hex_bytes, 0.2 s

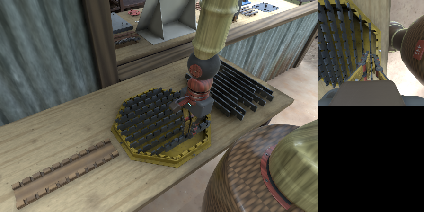R 125 569 465, 1 100 1, 58 1 -81, 5. Base. Camera 662, 2 69 72, 100 -3 0

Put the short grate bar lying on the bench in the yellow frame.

81D80F8BE800800800FFF800800800
